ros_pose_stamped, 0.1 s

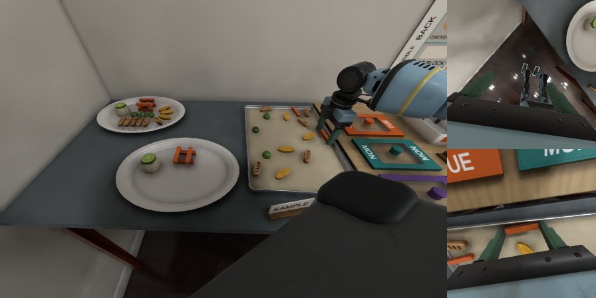R 394 -611 20, 0 -1 -100, -88 48 -1, 74. L 374 256 310, -1 0 -100, 0 -100 0, 110. Base. Head -32 45. Camera 185 -43 426, 60 -37 -71, -53 -85 0
right_pose: {position: {x: 0.3944, y: -0.6109, z: 0.0197}, orientation: {x: 0.510, y: -0.860, z: 0.005, w: 0.002}}
right_gripper: {position: 0.0735}
left_pose: {position: {x: 0.3736, y: 0.2557, z: 0.3103}, orientation: {x: 1.000, y: 0.001, z: -0.003, w: 0.001}}
left_gripper: {position: 0.1100}
base: {forward: 0.0000, left: 0.0000, turn_left: 0.000}
head: {pan: -0.557, tilt: 0.792}

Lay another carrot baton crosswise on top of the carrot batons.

right_pose: {position: {x: 0.3944, y: -0.6109, z: 0.0199}, orientation: {x: 0.510, y: -0.860, z: 0.005, w: 0.002}}
right_gripper: {position: 0.0705}
base: {forward: -0.0001, left: 0.0000, turn_left: 0.000}
head: {pan: -0.555, tilt: 0.793}
